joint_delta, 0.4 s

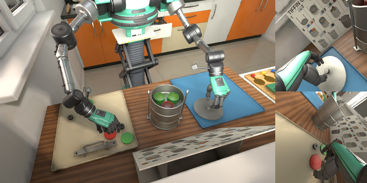R joints 76 51 -90 53 129 -50 -90, 609 -351 35, 19 -6 -98, 37 93 2, 44, tips 15 7 124, 15 87 125, 6 43 74, -10 40 66, -21 39 60. L joints 48 18 -32 71 26 -63 13, 661 158 60, 1 0 -100, -98 18 -1, 35, tips 15 -22 124, 23 -72 125, 7 -72 126, -10 -40 66, -21 -39 59. Torso joints 255. Base. Camera 987 -325 624, -68 22 -70, 35 94 -5

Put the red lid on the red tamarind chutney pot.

R477479508463519505465501t500500500i500500500m500500500r500500500l500500500 L501499500498500500500501t500500500i500500500m500500500r500500500l500500500 B500500500
